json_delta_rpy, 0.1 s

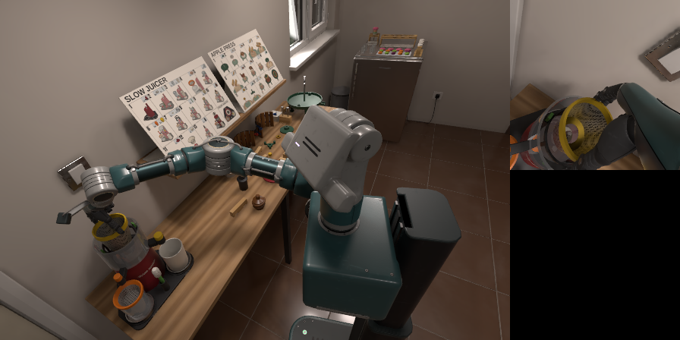R 724 -13 1074, -3 -1 -100, 97 -26 -2, 95, tips 15 -10 124, 24 100 125, 6 101 126, -10 43 56, -22 42 51. Base. Camera 89 354 1661, 26 -73 -63, -96 -24 -12

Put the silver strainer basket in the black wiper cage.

{"arm": {"position": {"x": 0.0, "y": -0.5, "z": -2.0}, "rotation": {"roll": -1.1, "pitch": 0.0, "yaw": 0.0}, "grip": 0.84}}
